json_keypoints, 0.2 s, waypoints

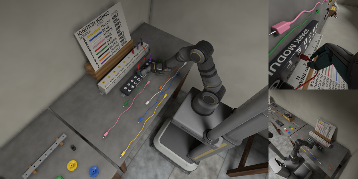R 553 11 935, 81 -20 -55, 25 97 2, 5, tips 12 26 104, 13 52 105, 6 37 59. Base. Camera 149 630 1873, 31 -43 -85, -81 -59 1
{"arm": {"points": [455.1, 34.8, 1001.2, 549.3, -1.7, 935.2, 555.8, 22.7, 935.7], "thumb": [12.4, 26.4, 104.2], "index": [13.2, 51.6, 105.1], "middle": [5.6, 36.9, 58.9]}, "base": [0.0, 0.0, 0.000]}

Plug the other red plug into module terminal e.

{"arm": {"points": [454.8, 35.0, 1001.0, 547.3, -7.8, 934.9, 557.0, 29.2, 935.6], "thumb": [12.4, 18.4, 104.2], "index": [12.2, 59.6, 105.1], "middle": [5.6, 36.9, 60.9]}, "base": [0.0, 0.1, 0.000]}
